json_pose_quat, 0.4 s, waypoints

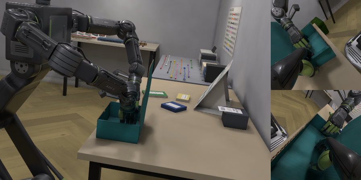R 449 -42 777, 0 0 -100, -13 99 0, 50, tips 15 15 124, 21 80 125, 4 80 125, -12 83 122, -28 85 109. L 416 118 792, 0 0 -100, -12 99 0, 14, tips 15 -37 123, 21 -66 124, 4 -66 124, -13 -67 121, -28 -67 109. Base. Camera 764 -1268 1293, -22 94 -26, 96 25 11
{"right": {"position": [0.449, -0.042, 0.777], "rotation": [0.002, -0.063, 0.998, -0.001], "gripper": 0.050, "thumb": [0.015, 0.015, 0.124], "index": [0.021, 0.080, 0.125], "middle": [0.004, 0.080, 0.125], "ring": [-0.012, 0.083, 0.122], "little": [-0.028, 0.085, 0.109]}, "left": {"position": [0.416, 0.118, 0.792], "rotation": [0.000, -0.058, 0.998, 0.002], "gripper": 0.014, "thumb": [0.015, -0.037, 0.123], "index": [0.021, -0.066, 0.124], "middle": [0.004, -0.066, 0.124], "ring": [-0.013, -0.067, 0.121], "little": [-0.028, -0.067, 0.109]}, "base": [0.000, 0.000, 0.000]}

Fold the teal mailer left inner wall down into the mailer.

{"right": {"position": [0.447, -0.046, 0.766], "rotation": [-0.001, -0.065, 0.998, -0.006], "gripper": 0.055, "thumb": [0.015, 0.012, 0.125], "index": [0.021, 0.082, 0.125], "middle": [0.004, 0.083, 0.126], "ring": [-0.012, 0.083, 0.121], "little": [-0.028, 0.086, 0.109]}, "left": {"position": [0.418, 0.117, 0.836], "rotation": [0.001, -0.061, 0.998, -0.006], "gripper": 0.023, "thumb": [0.015, -0.028, 0.124], "index": [0.021, -0.066, 0.126], "middle": [0.004, -0.066, 0.125], "ring": [-0.013, -0.067, 0.122], "little": [-0.028, -0.070, 0.109]}}
